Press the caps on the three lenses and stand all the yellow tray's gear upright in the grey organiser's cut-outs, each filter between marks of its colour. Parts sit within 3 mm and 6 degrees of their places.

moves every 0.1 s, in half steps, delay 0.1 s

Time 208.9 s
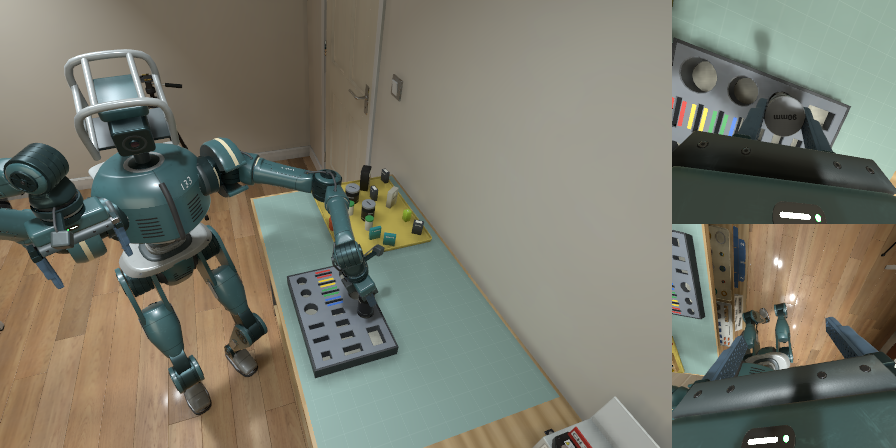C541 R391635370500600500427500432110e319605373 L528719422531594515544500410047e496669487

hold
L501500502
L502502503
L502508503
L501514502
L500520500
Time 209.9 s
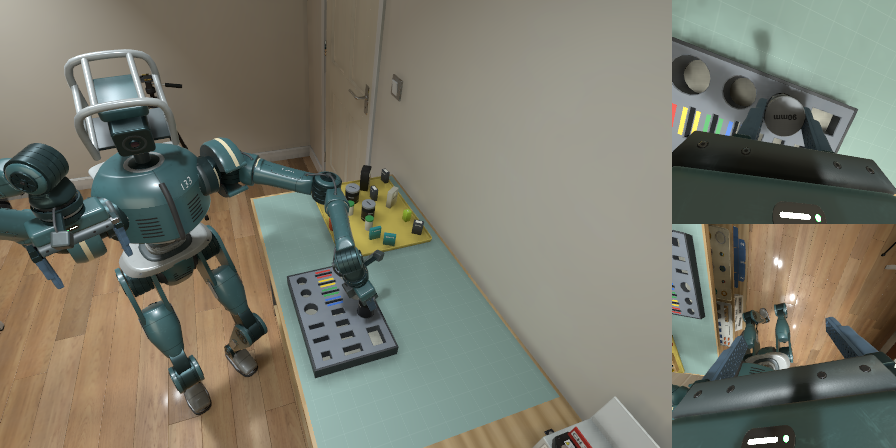C541 R391635370500600500427500432110e319605373 L529726422531594515544500410047e496672487

L500512500
hold
hold
hold
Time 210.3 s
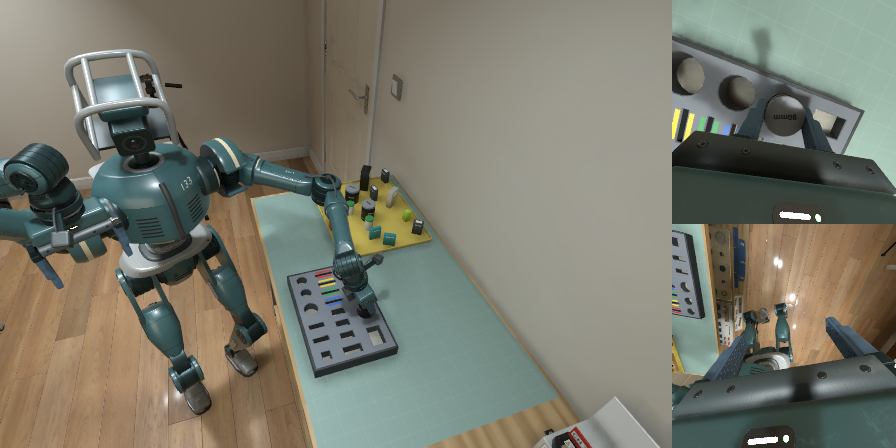C541 R391635370500600500427500432110e319605373 L529728422531594515544500410047e496673487

L500500500500500500510
L500500500500500500508
hold
hold
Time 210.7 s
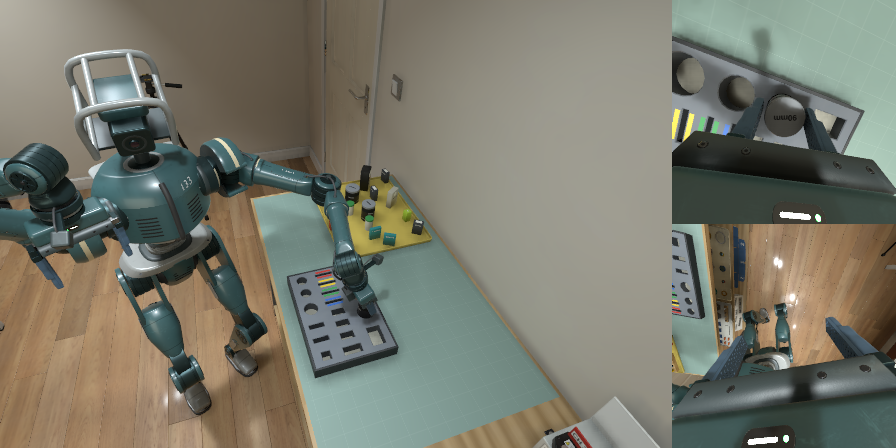C541 R391635370500600500427500432110e319605373 L529728422531594515544500410055e496673487

L500492500
L498478501
L498460501
L498448504
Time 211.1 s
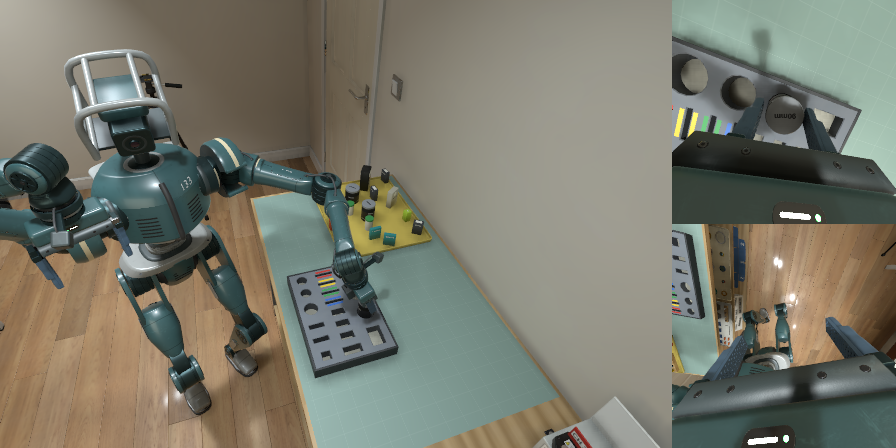C541 R391635370500600500427500432110e319605373 L529724423531594515544500410055e496671487

L499448524501500502500
L497464559500500504500
L496476588499500506500
L494486603497500507500
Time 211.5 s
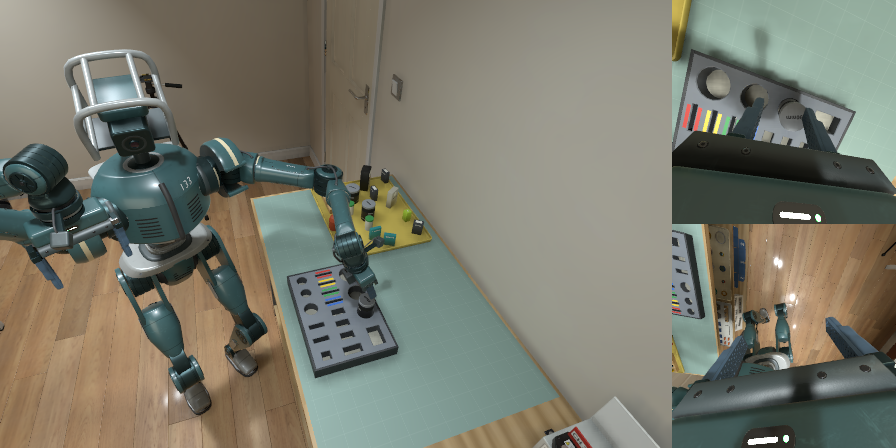C541 R391635370500600500427500432110e319605373 L528716433529595515544500410055e497668498

L495492608497500507518
L495494608497500507500
L493494609497500507500
L492498611496500509500
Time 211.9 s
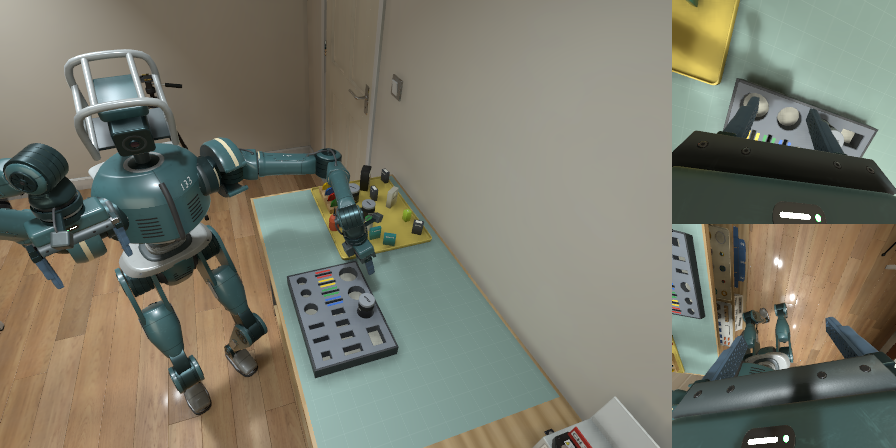C541 R391635370500600500427500432110e319605373 L527714455525596512544500410073e495667521

L494500610496498509500
L495500608497498507500
L495500608497500507500
L493500609497500507500
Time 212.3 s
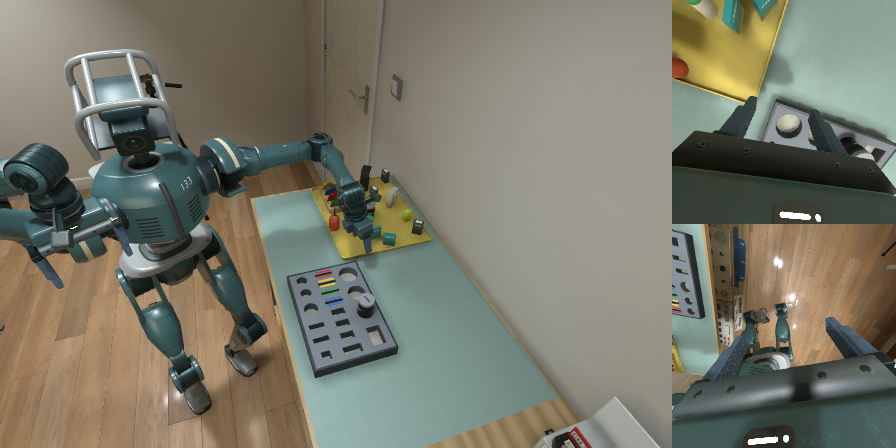C541 R391635370500600500427500432110e319605373 L526714475521597510544500410073e489665537

L493502609497500507500
L493504609498500508500
L494504610498500508500
L494504610497500507500e434486561
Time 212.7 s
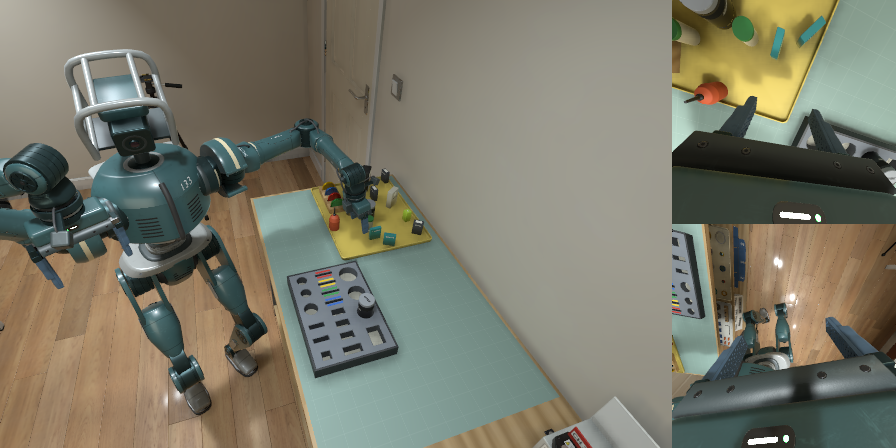C541 R391635370500600500427500432110e319605373 L524715501515599508544500410073e474660558

L494504610497500507500
L495506608497500507500
L495508608497500507500
L496508609497500507500
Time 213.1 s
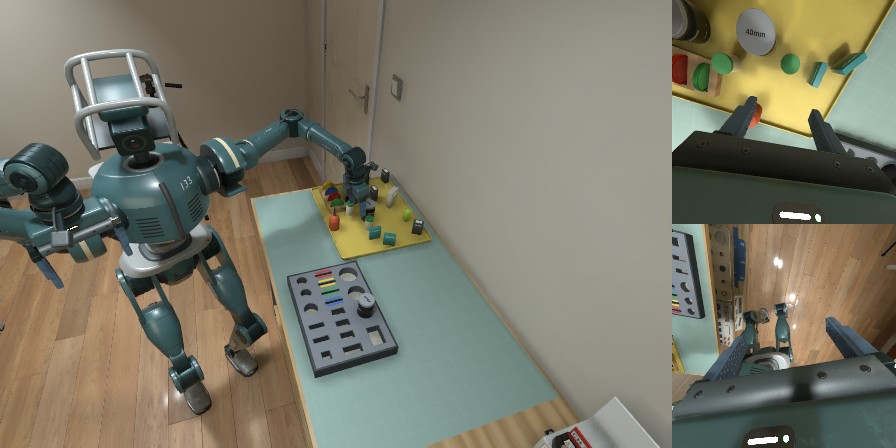C541 R391635370500600500427500432110e319605373 L523716524510599505544500410073e460657568

L494508610497500507500e451498527
L493510609497500507500
L493512609497500507500
L493514609497500507500
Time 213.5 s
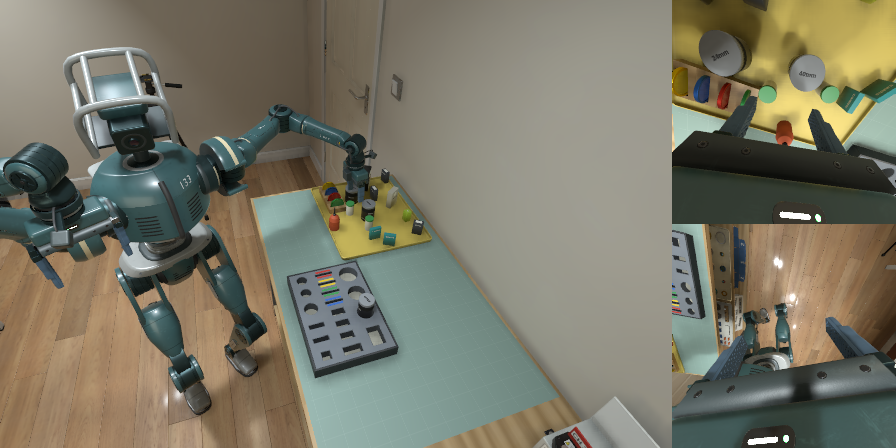C541 R391635370500600500427500432110e319605373 L522718547505600503544500410073e450656573

L494516603499500506500
L495520593499500506500e484506505
L496520571
L497520544499500503500
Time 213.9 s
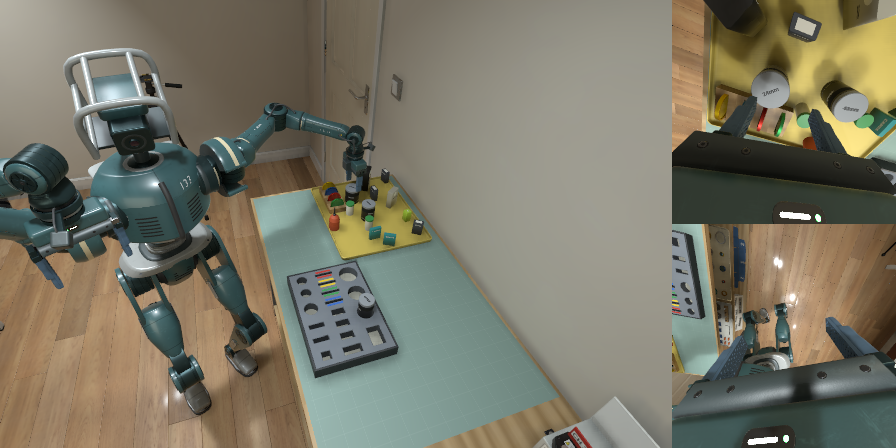C541 R391636370500600500427500432110e319605373 L521722566501600501544500410073e447657574

L500514522
hold
hold
hold
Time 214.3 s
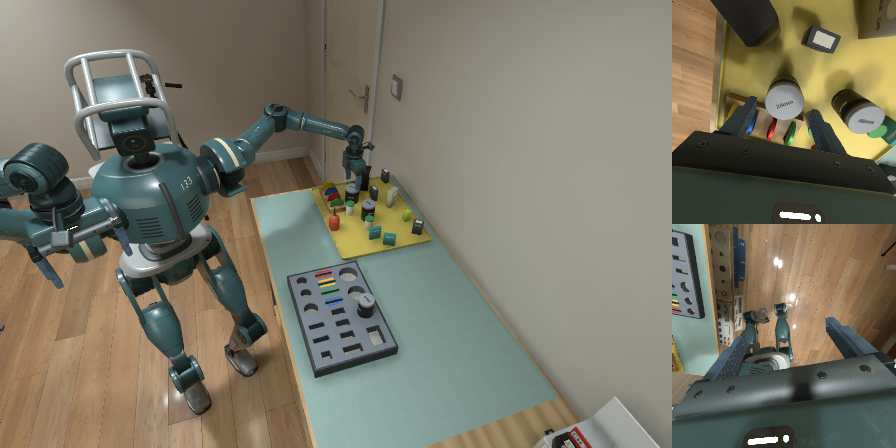C541 R391635370500600500427500432110e319605373 L521724569500600501544501410073e447657574

hold
L502518499
L502536499500498500500
L502550499
L500552500
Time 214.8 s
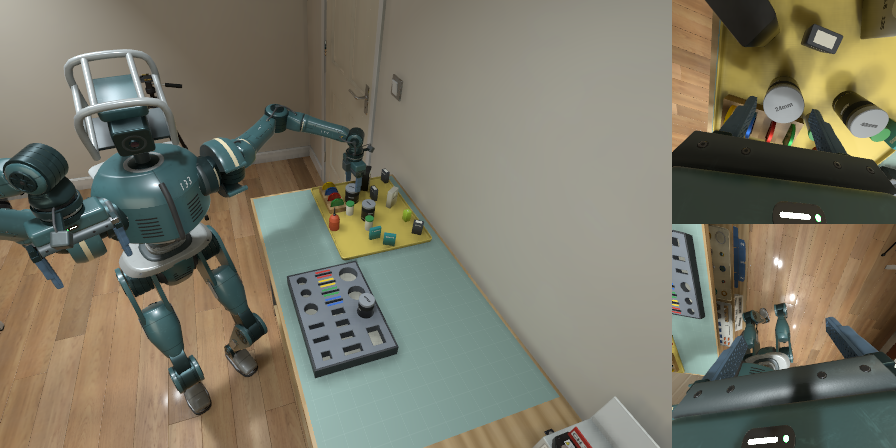C541 R391635370500600500427500432110e319605373 L521729569500600501544501410073e449658574

L500540500
L500522500e504512500
L500508500
hold
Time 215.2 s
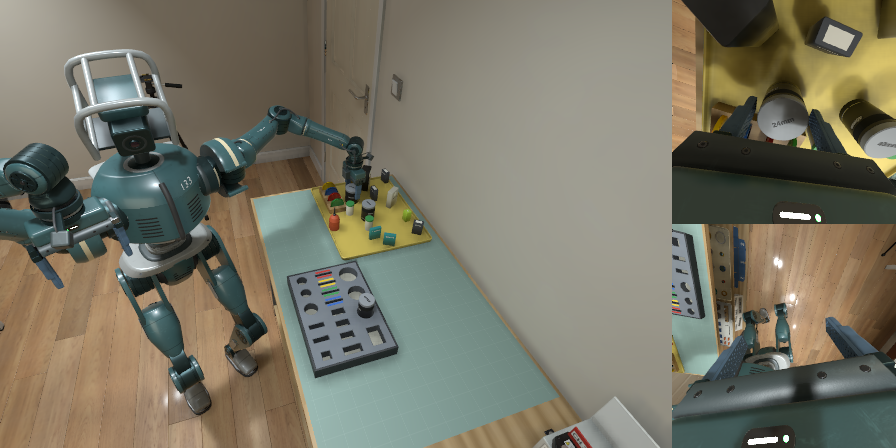C541 R391635370500600500427500432110e319605373 L521736569500600501544501410073e450659573

hold
L500500500500500500478
hold
hold
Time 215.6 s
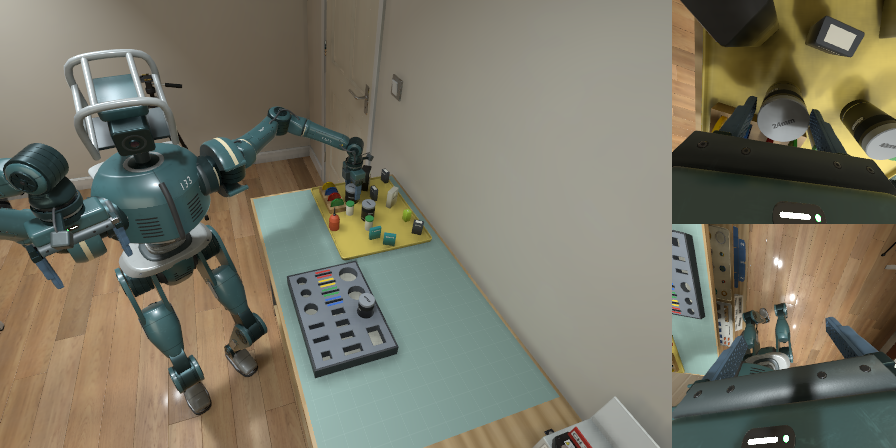C541 R391635370500600500427500432110e319605373 L521736569500600501545501410064e450659573

hold
hold
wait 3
L500482500
L501462497
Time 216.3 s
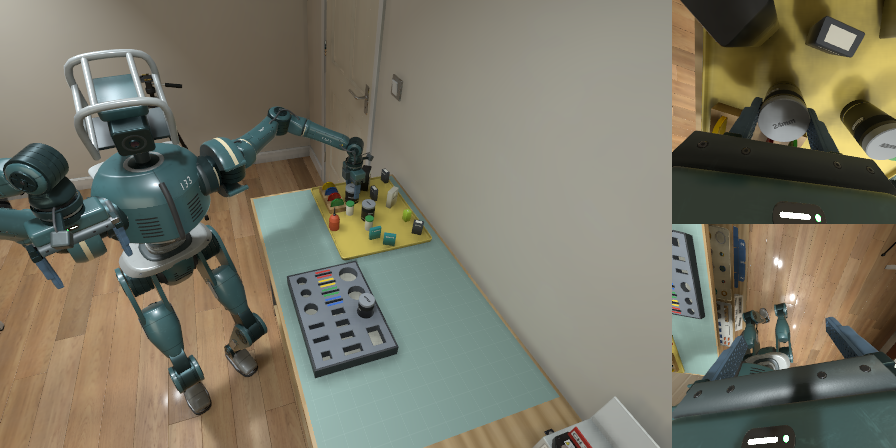C541 R391635370500600500427500432110e319605373 L521736569500600501544501410059e449659574

L500434481
L499414461
L496416434
L495434411498500501500e510496496
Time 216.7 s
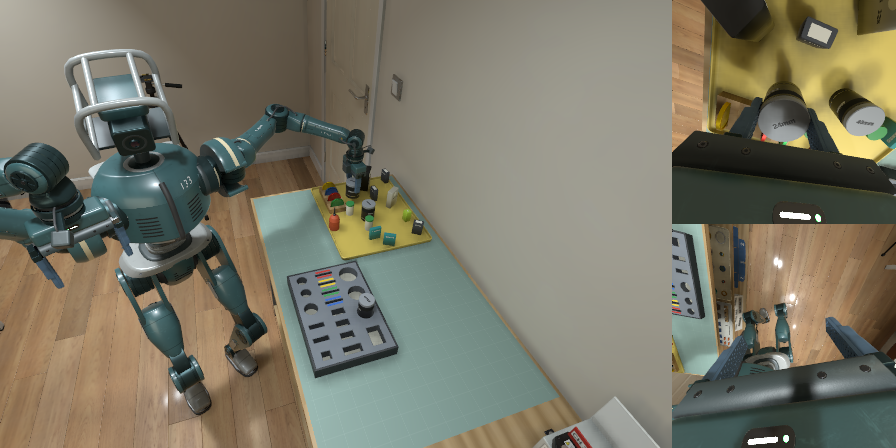C541 R391635370500600500427500432110e319605373 L521722563501600501545501410059e448655574

L495456394e517504494
L496468389e529506489
L494478386
L494486383
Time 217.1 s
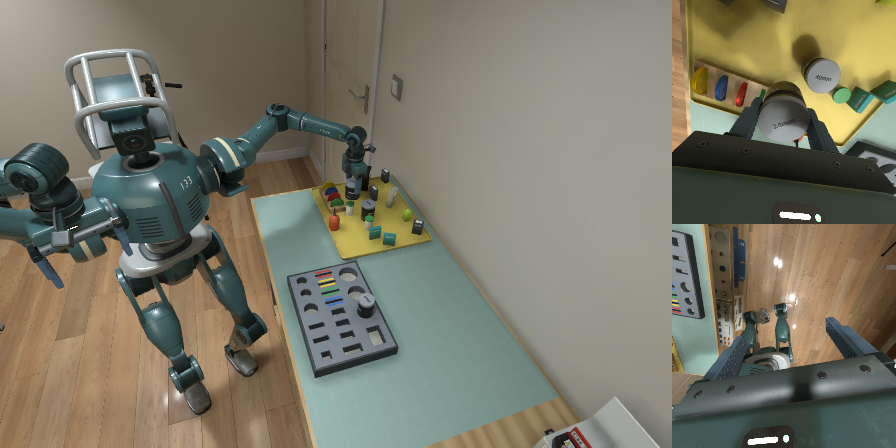C541 R391635370500600500427500432110e319605373 L520713542500600501545500411059e453656572

L494494383
L495498384
L495500384
L495504384
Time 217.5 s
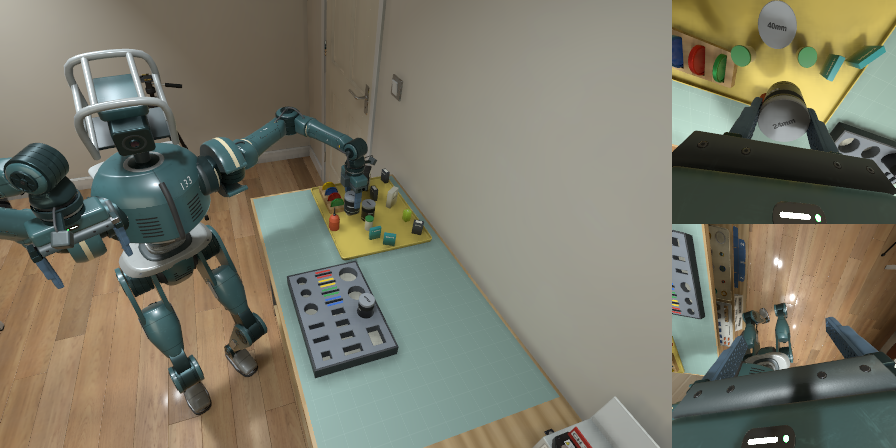C541 R391635370500600500427500432110e319605373 L519712517500600501545500411059e464657565

L495508384
L495512387
L494514386
L494518386
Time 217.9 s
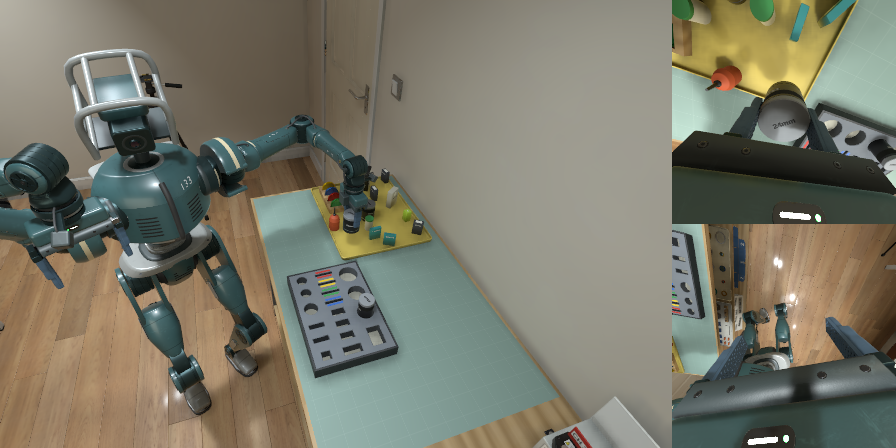C541 R391635370500600500427500432110e319605373 L517714493500600500545500411059e478661553

L495522387
L496524389
L496528396e546518423
L495532411
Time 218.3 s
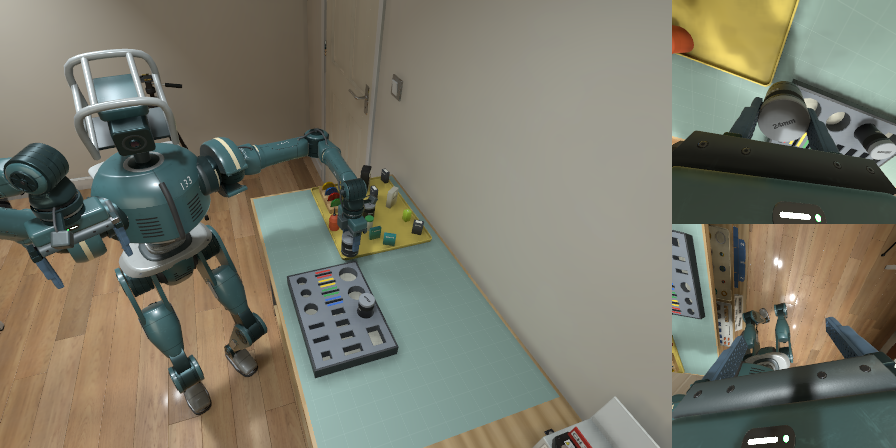C541 R391635370500600500427500432110e319605373 L516719470500600500545500411059e489666537

L497530440
L499524468
L500512488
hold
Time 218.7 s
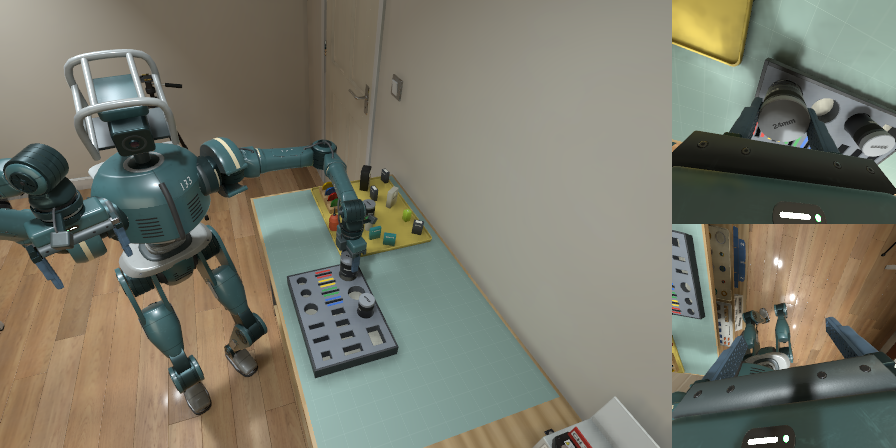C541 R391635370500600500427500432110e319605373 L516725458500600500545500410059e492668529

hold
hold
L499500503
L498504504
L498508504501502502500
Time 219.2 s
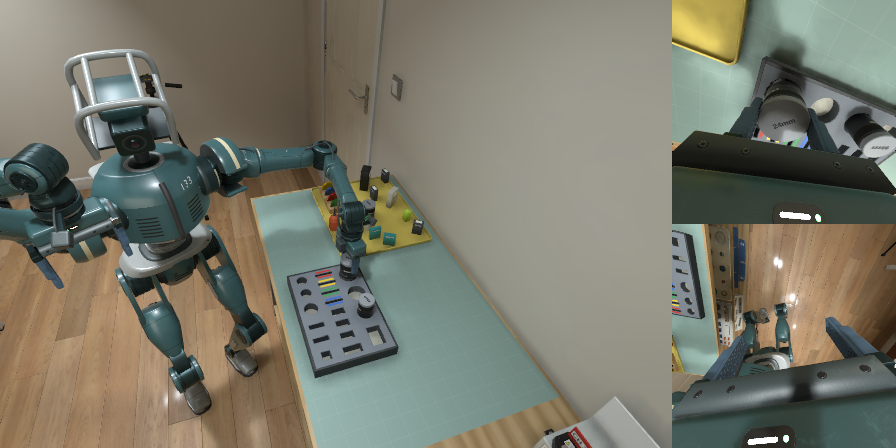C541 R391635370500600500427500432110e319605373 L516726459501600500545500410059e492668530

L498514501
L500520500500500500500
L500526500
L500526500
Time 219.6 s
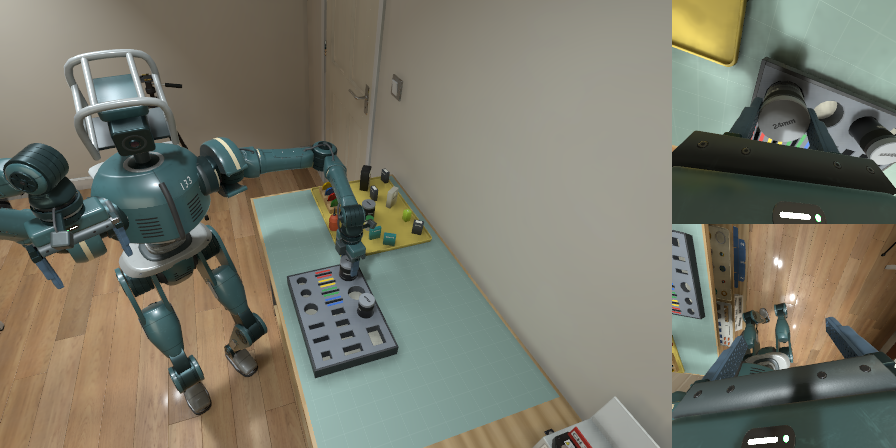C541 R391635370500600500427500432110e319605373 L515730459500600500544500410059e492669529

L500526500
L500520500
L500512500
L500504500
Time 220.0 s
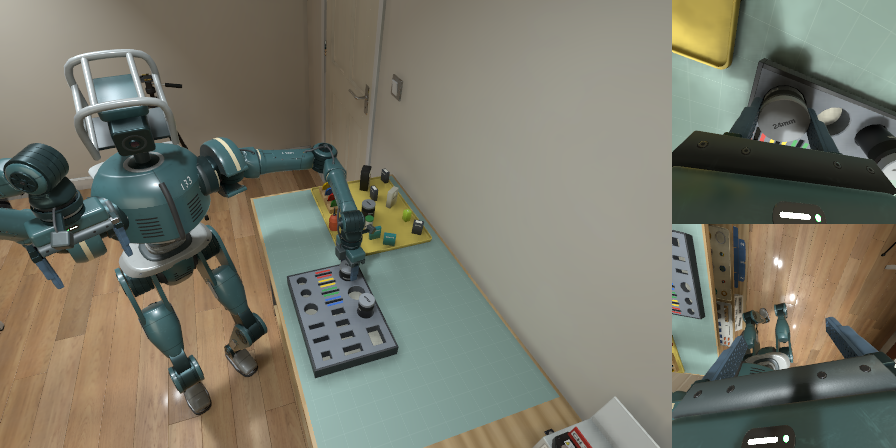C541 R391635370500600500427500432110e319605373 L516735459500600500544500410059e492670529

hold
hold
L500500500500500500510
L500500500500500500508
hold
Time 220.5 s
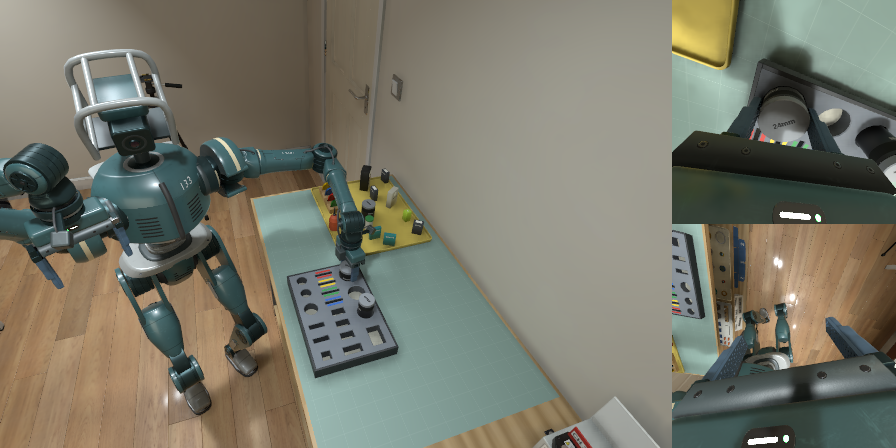C541 R391635370500600500427500432110e319605373 L516735459500600500544500410067e492670529

hold
L498492501
L498476501
L499454503
L499436506
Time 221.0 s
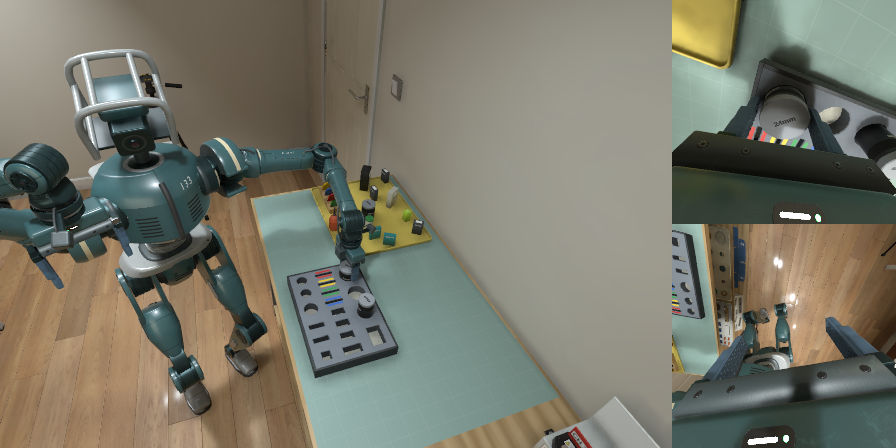C541 R391635370500600500427500432110e319605373 L515732459500600500544500410067e492669530

L497432528500502500500
L492440562
L490454592500504500500
L486468606500504500500
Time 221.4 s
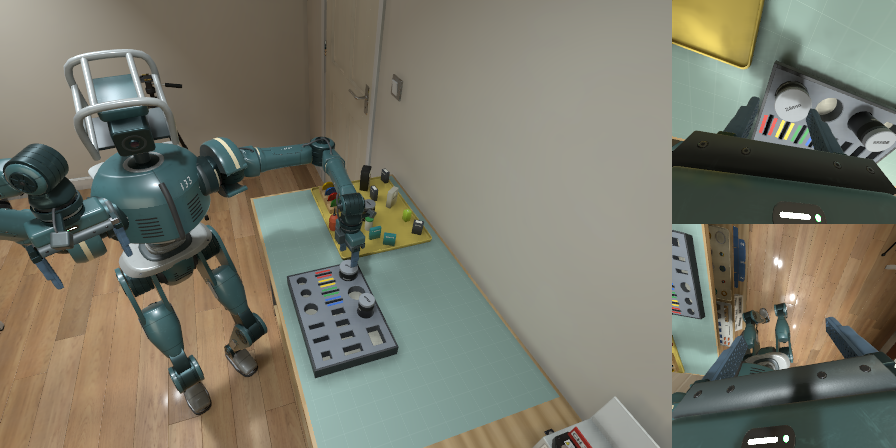C541 R391636370500600500427500432110e319605373 L514719467500600500543500410067e488665540

L485478611500504500460
L485486611501504502460
L485490614501506502460
L485494614500506500467e420484572
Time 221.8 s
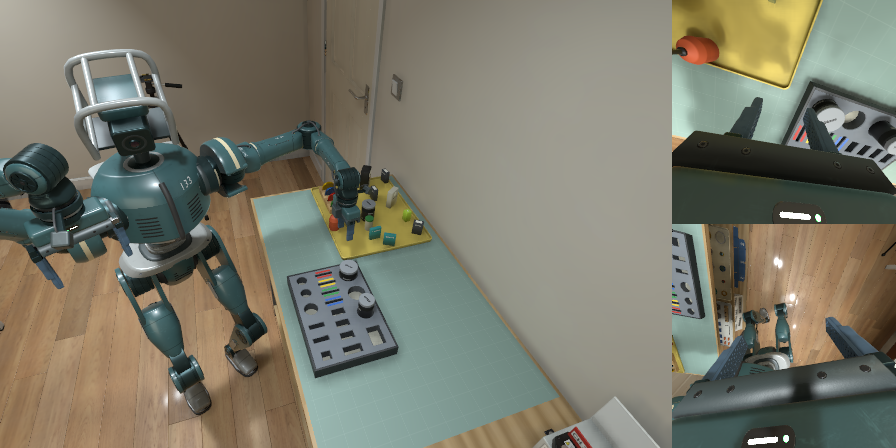C541 R391635370500600500427500432110e319605373 L511714490500600500540500408049e473659558

L485496614500504500500e414488566
L486500613500504500500e413488557
L486504613501504502500
L486506616503504501500
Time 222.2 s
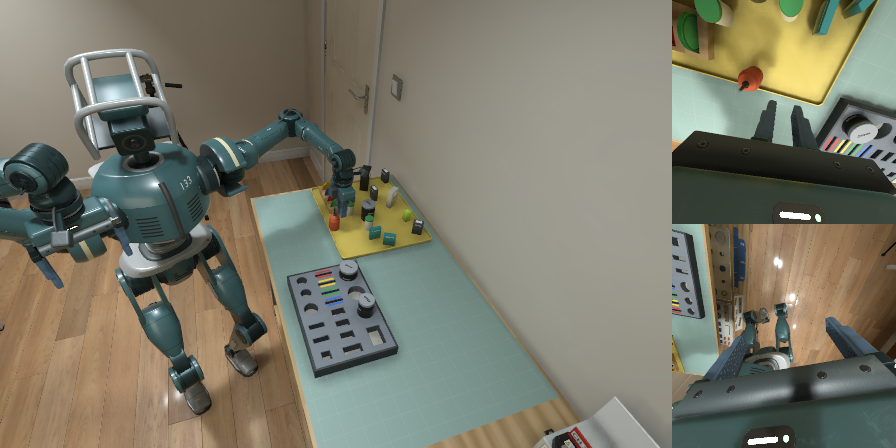C541 R391636370500600500427500432110e319605373 L508714514500600500537500407021e456656571

L486508613502504499500
L486512613500506500500
L486516613e430496521
L486522613500504500500e439502515
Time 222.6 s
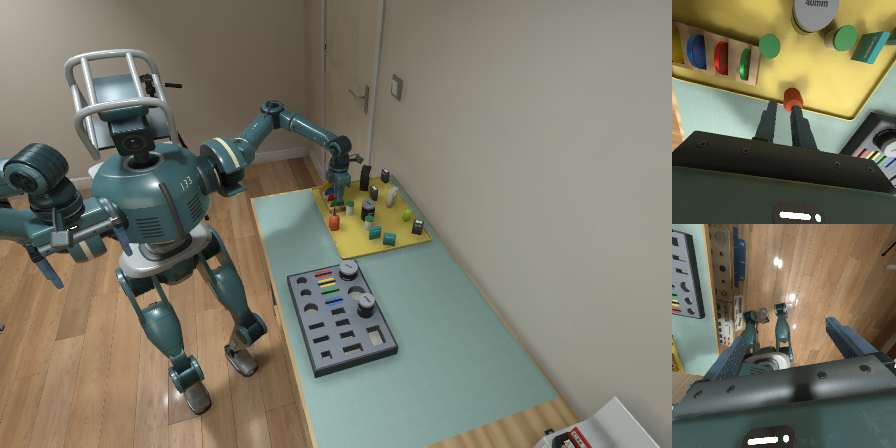C541 R391635370500600500427500432110e319605373 L505716538500600500534500406021e440654576

L488528605502504499500e448506512
L487538596502504499500
L490540570
L494536539500502500500
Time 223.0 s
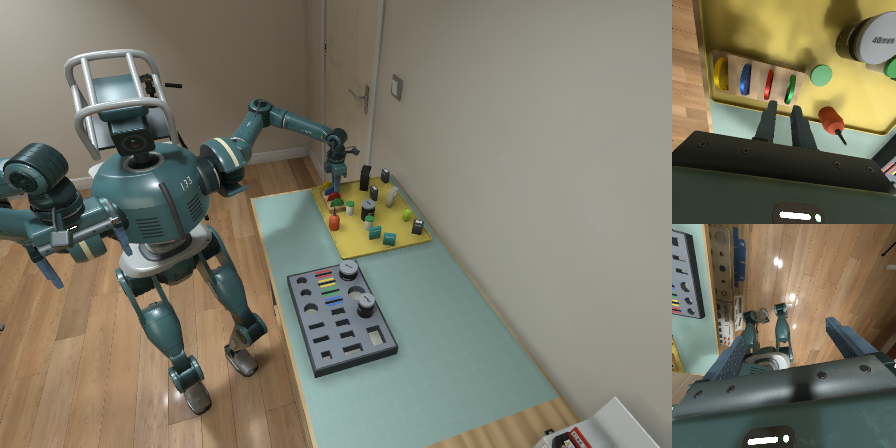C541 R391635370500600500427500432110e319605373 L503723559500600500531500405021e431655578

L498524515
hold
hold
hold
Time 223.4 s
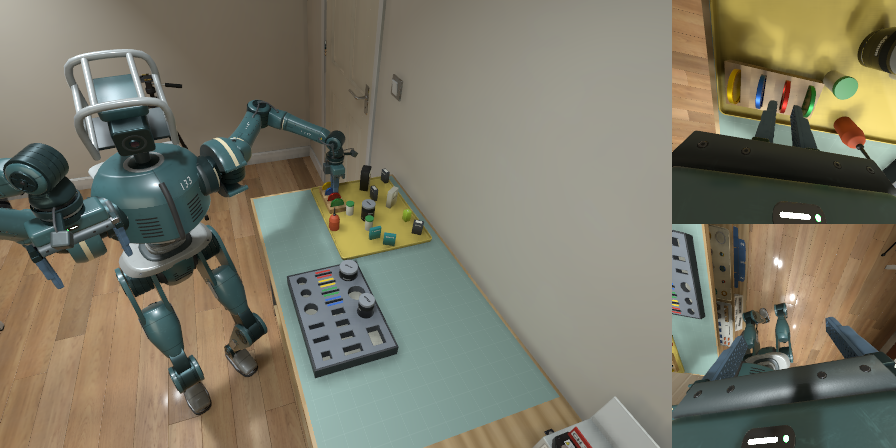C541 R391635370500600500427500432110e319605373 L502727563500600500531500405021e431655578

hold
L502512499503500501500
L503526498
L503538498
L500542500e507516500
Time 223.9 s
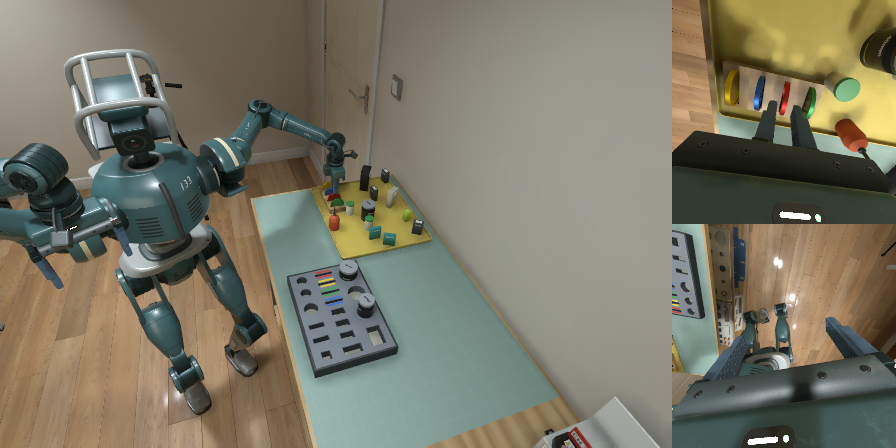C541 R391635370500600500427500432110e319605373 L503730562500600501531501405021e433656578

L500532500
L500518500
L500508500
hold
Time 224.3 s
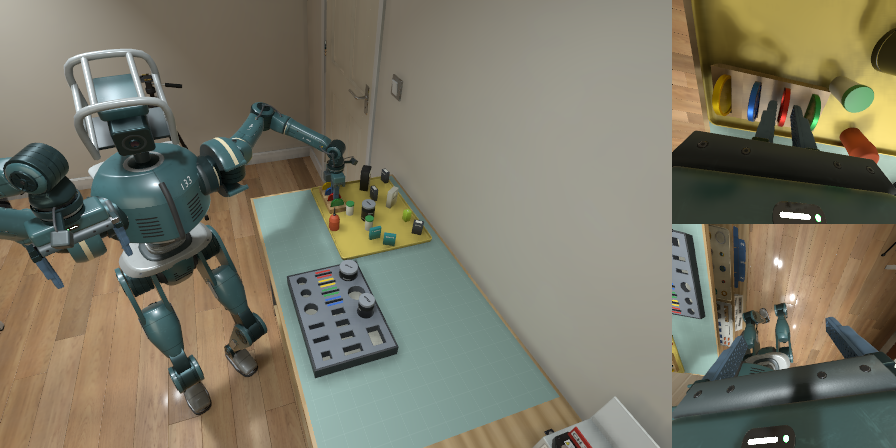C541 R391635370500600500427500432110e319605373 L503736562500600501531501405021e434658578

hold
L500500500500500500486
hold
hold
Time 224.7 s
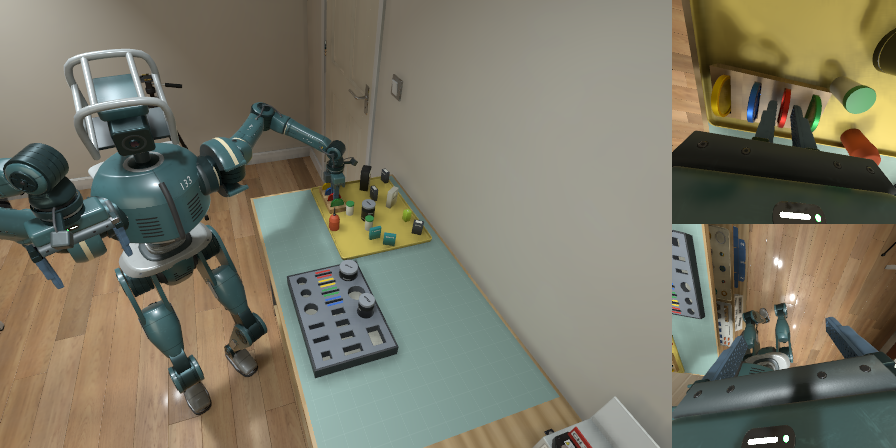C541 R391635370500600500427500432110e319605373 L503736562500600501531501405013e434658578

hold
hold
hold
L500484500
L499464498
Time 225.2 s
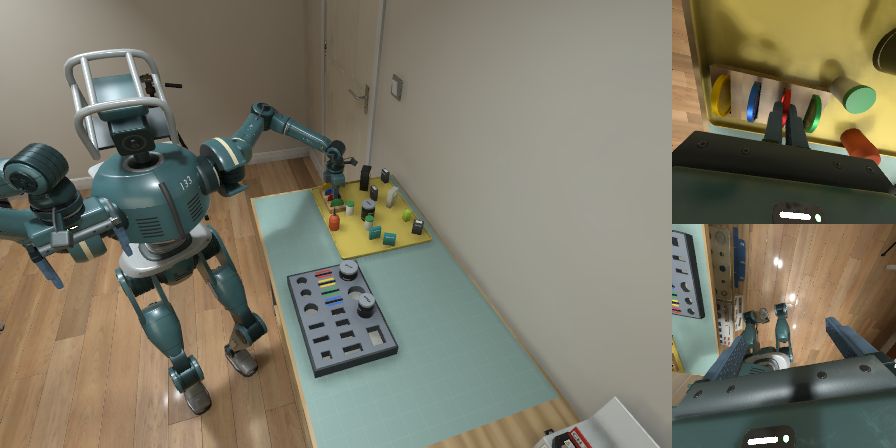C541 R391635370500600500427500432110e319605373 L503736562500600501531501405006e434657578

L500436493
L499416484e488484500
L498412459e493486500
L494422435
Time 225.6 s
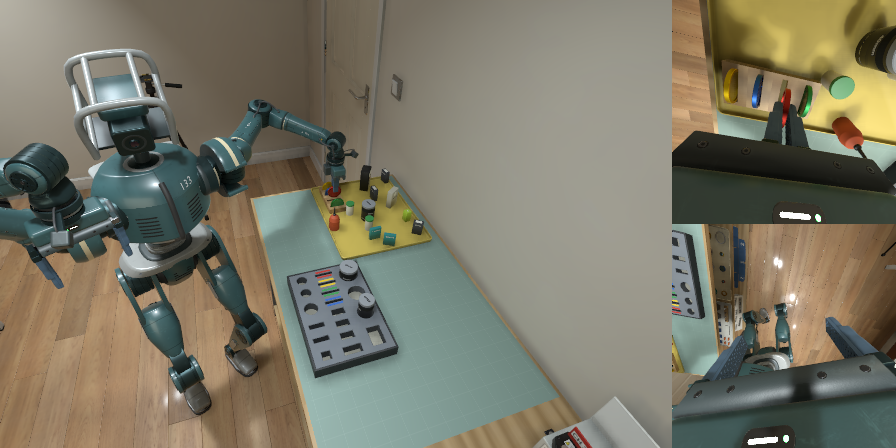C541 R391635370500600500427500432110e319605373 L503722560500600501531501405006e431654578

L493438414500500500500
L494454404
L493468396499500498500e538500493
L494478393e548508491
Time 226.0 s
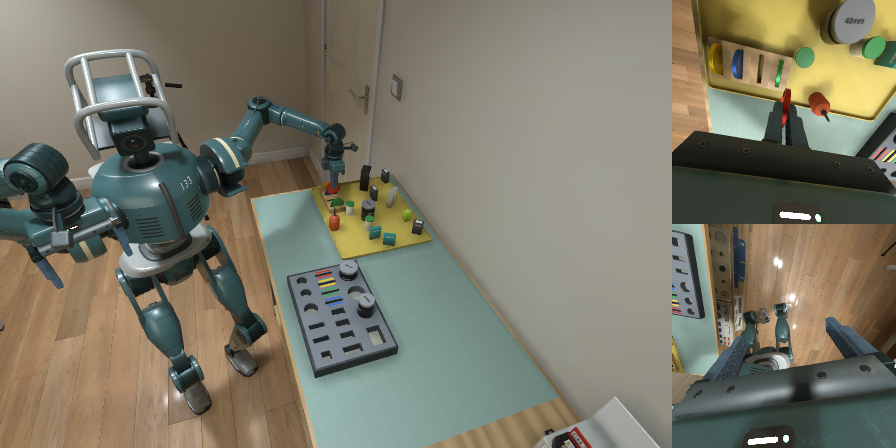C541 R391635370500600500427500432110e319605373 L501710542501600502531501405006e437652577

L494484393499500498500
L492490391
L492498391502500499500
L491500389
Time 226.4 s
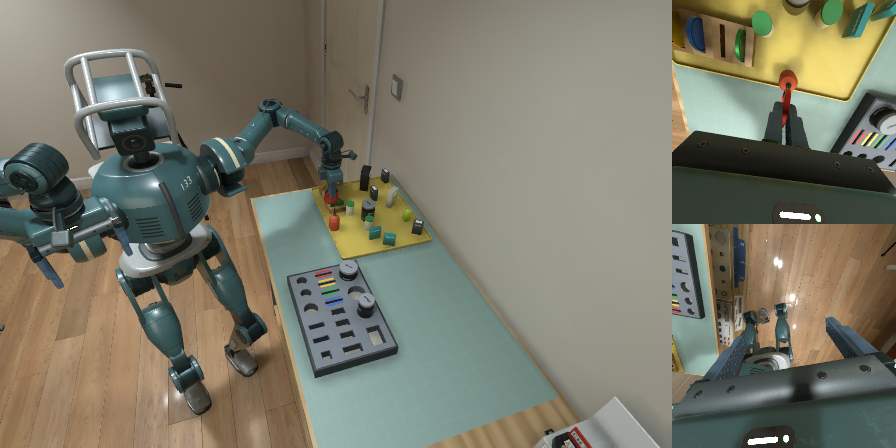C541 R391635370500600500427500432110e319605373 L499707519502600502531501405006e450653573

L492504391499500498500
L494508393499500498500
L492512391
L492516391
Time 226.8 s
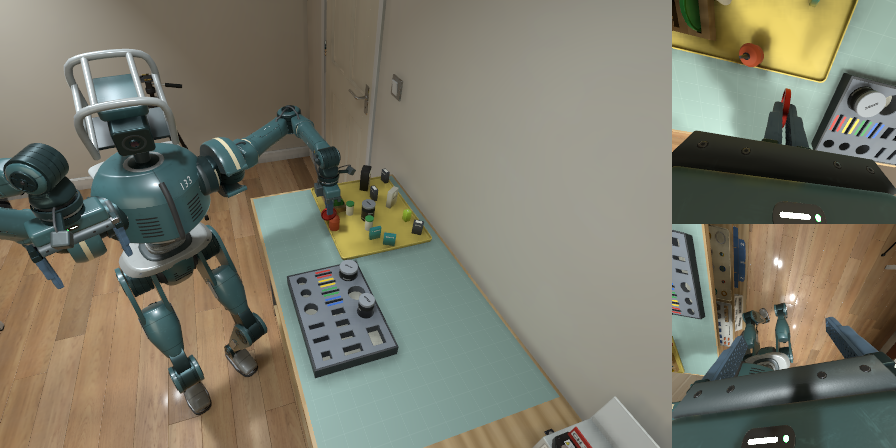C541 R391635370500600500427500432110e319605373 L498708497504600502531501405006e469657562

L494520393499498498500
L493524396
L491530397501500497500
L493538400
